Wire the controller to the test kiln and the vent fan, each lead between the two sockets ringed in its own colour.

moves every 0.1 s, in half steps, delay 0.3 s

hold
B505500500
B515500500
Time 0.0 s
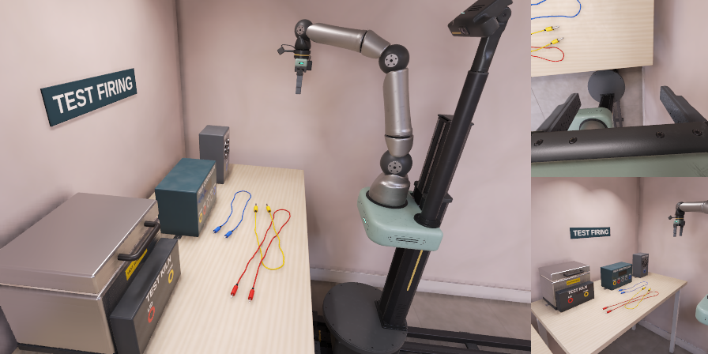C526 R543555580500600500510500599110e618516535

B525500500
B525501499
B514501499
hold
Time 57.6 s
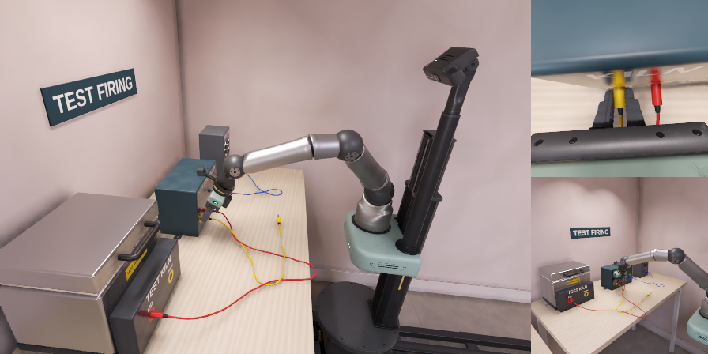C526 R460649472455589504508500600016e574577479

R506490498
R516472498
R530458500500508500500
R544456500502520502500
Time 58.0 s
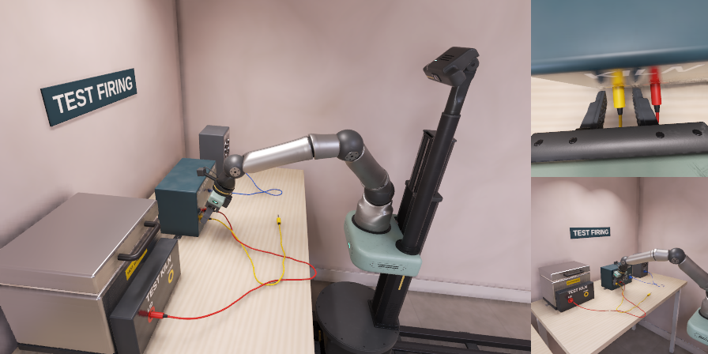C526 R460648472455589504508500600035e575577479

R554464499504530502500
R558478509504536502500
R556492519504536504500
R556498521504536504500
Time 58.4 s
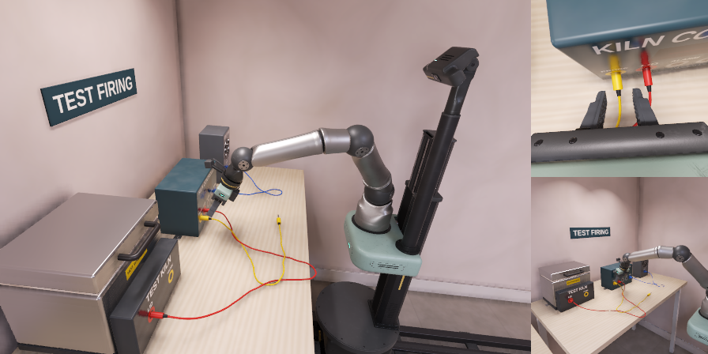C526 R469639472455589511521499598035e584572476

R554504523504538502500
R554508527504538502500e542508466
R554510527504536504500e540510466
R552510527504536504500e536512470
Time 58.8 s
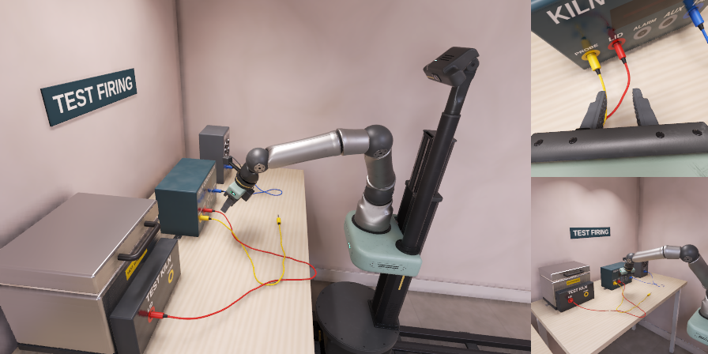C526 R482638476458587526548497588035e595570470

R550512529502536502500e530514472
R552512529502536502500e528514472
R552512529504536502500
R552512529504536502500
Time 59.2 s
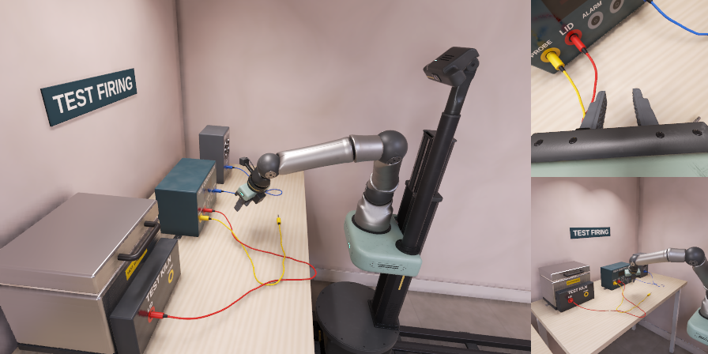C526 R494641482464585538570497571035e603572463

R552512529504536502500
R552510529504536504500
R550512529504538504500
R552514529504538502500
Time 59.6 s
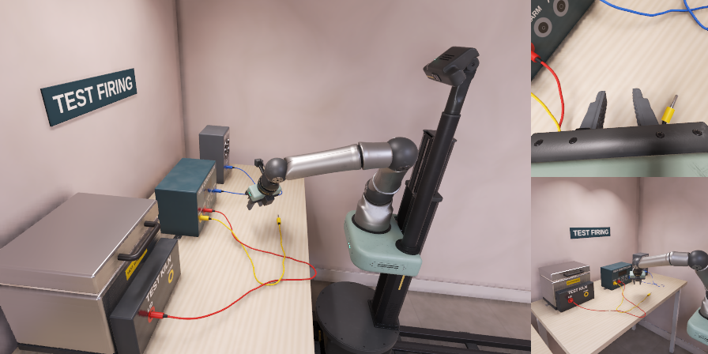C526 R505643489475584549587498549035e609576457

R552516527504536502500
R550518527504534502500
R544522526502528502500
R534526520500516502500
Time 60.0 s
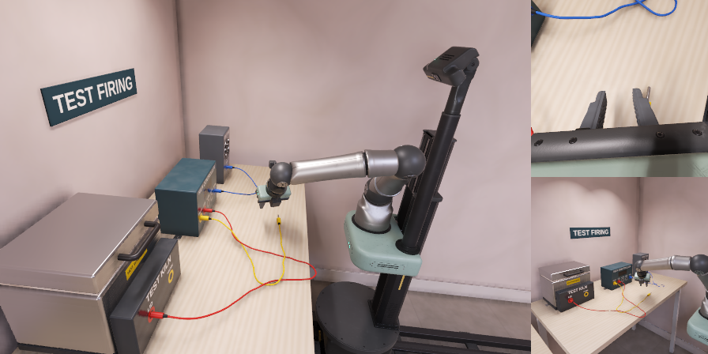C526 R517646495487582556597499523035e613580453

R522522512500506500500
R510510506
R502502502
hold
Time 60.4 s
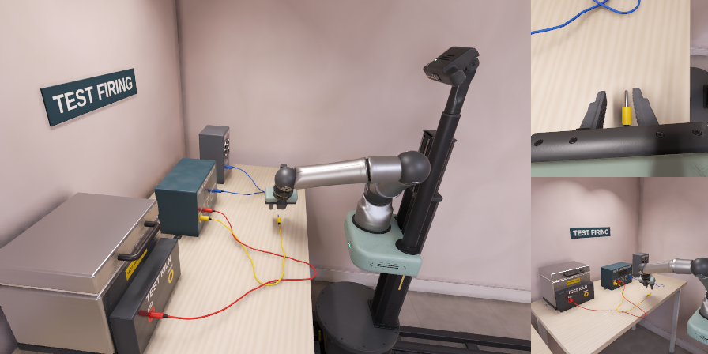C526 R525651499494581558600500509035e615582450

hold
hold
R504510484500504500500
R506522470500506500500
R506532464502508500500
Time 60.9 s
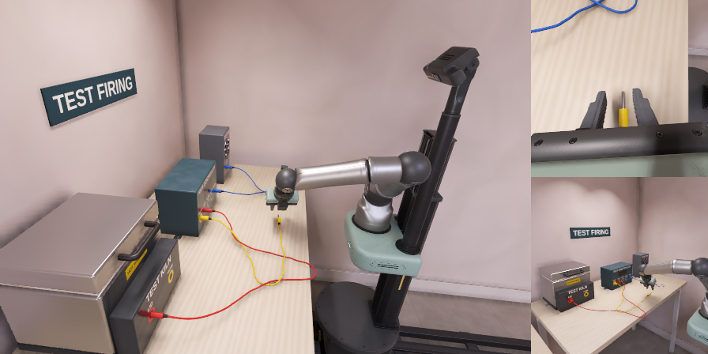C526 R525651499495581558600500509035e615582450

R506538468500508500500
R504534480
R502524496500502500500
R502514502
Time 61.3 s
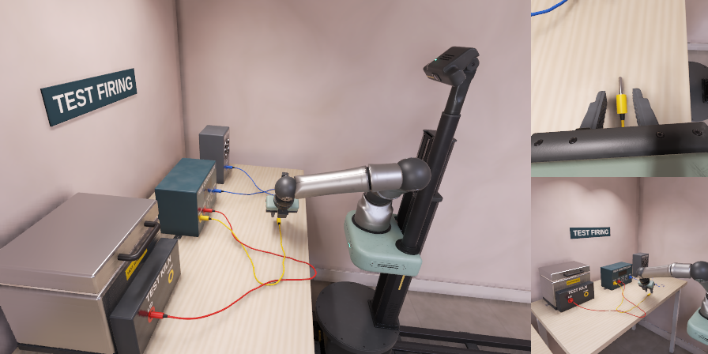C526 R526658492498581559600500504035e614587447

R500504502
hold
R500500500500500500465
R500500500
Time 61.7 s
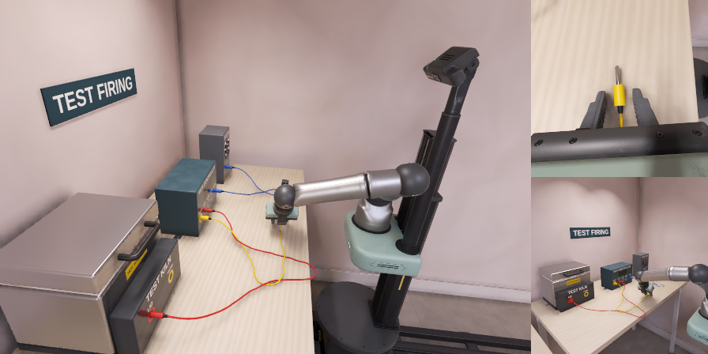C526 R527661492499581559600500503035e614589446

hold
hold
hold
hold
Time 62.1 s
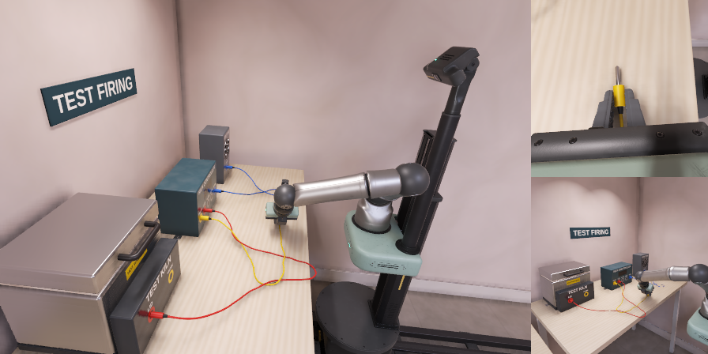C526 R526661492499581559600500503014e614589446

R498478498500498500500
R496458490498494502500
R486452468496484504500
R473454444496474504500
R463468430494468506500e518490506
R461484424494466508500e514496502
